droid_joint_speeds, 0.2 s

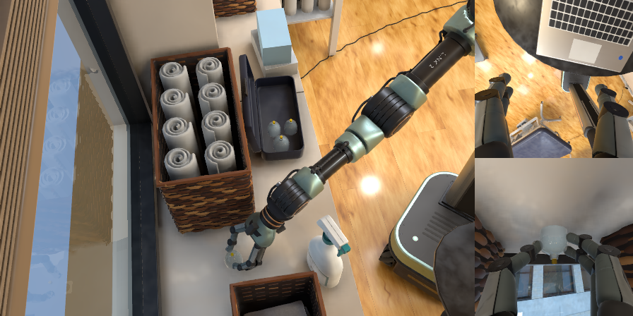R joints 55 15 29 -3 -43 -74, 794 -464 30, 63 -29 -72, 41 91 0, 34, tips 0 -26 145, 12 27 147, -12 23 146. L joints -2 146 113 -36 69 -77, 411 362 349, 0 0 -100, 0 -100 0, 126, tips 0 75 145, 12 -74 147, -12 -74 147. Torso joints 749. Camera 1088 -120 1207, -38 -37 -84, -61 79 -8

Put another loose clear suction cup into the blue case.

[-0.02, 0.00, 0.01, 0.00, 0.01, 0.00, 0.85, 0.000, 0.000, 0.000, 0.000, 0.000, 0.000, 0.000, 0.000, 0.000, 0.00, 0.00, 0.01, 0.00, 0.00, 0.00, 0.00, 0.000, 0.000, 0.000, 0.000, 0.000, 0.000, 0.000, 0.000, 0.000, 0.094]
